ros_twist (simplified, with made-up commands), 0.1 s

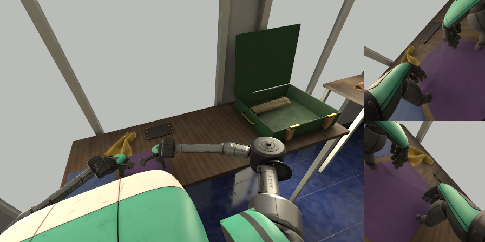R 557 -87 32, 1 0 -100, 97 25 1, 44, tips 15 17 125, 21 77 126, 4 76 125, -13 77 122, -28 79 109. L 564 76 32, 1 0 -100, -96 28 -1, 43, tips 15 -18 124, 21 -76 125, 4 -76 125, -13 -77 122, -28 -79 109. Base. Camera 27 -83 700, 75 -19 -63, -30 -95 -8

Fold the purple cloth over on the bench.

right_twist: {linear: {x: 0.001, y: -0.001, z: -0.021}, angular: {x: 0.00, y: 0.00, z: 0.00}}
right_gripper: {position: 0.044}
right_thumb: {thumb_x: 0.000, thumb_y: 0.000, thumb_z: 0.000}
right_index: {index_x: 0.000, index_y: 0.000, index_z: 0.000}
right_middle: {middle_x: 0.000, middle_y: 0.000, middle_z: 0.000}
right_ring: {ring_x: 0.000, ring_y: 0.000, ring_z: 0.000}
right_little: {little_x: 0.000, little_y: 0.000, little_z: 0.000}
left_twist: {linear: {x: 0.004, y: 0.000, z: -0.022}, angular: {x: 0.00, y: 0.00, z: 0.00}}
left_gripper: {position: 0.043}
left_thumb: {thumb_x: 0.000, thumb_y: 0.000, thumb_z: 0.000}
left_index: {index_x: 0.000, index_y: 0.000, index_z: 0.000}
left_middle: {middle_x: 0.000, middle_y: 0.000, middle_z: 0.000}
left_ring: {ring_x: 0.000, ring_y: 0.000, ring_z: 0.000}
left_little: {little_x: 0.000, little_y: 0.000, little_z: 0.000}
cmd_vel: {linear: {x: 0.000, y: 0.000}, angular: {z: 0.00}}
